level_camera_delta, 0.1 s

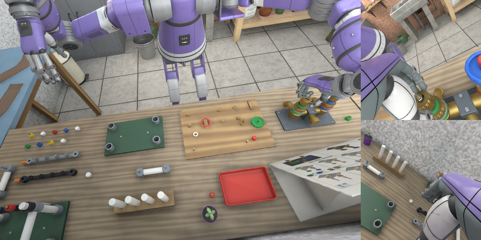R -425 347 442, 0 100 0, 14 0 -99, 96, tips 15 -12 123, 21 106 124, 4 106 125, -13 107 122. L 415 534 394, 0 100 0, 30 0 -95, 35, tips 15 -22 124, 24 -72 126, 6 -72 125, -10 -40 66. Base. Camera 663, -8 85 52, 100 9 0

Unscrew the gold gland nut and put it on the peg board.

R500500500 L501501500500501500501t500499500i500500500m500499500r500500500 B500500500
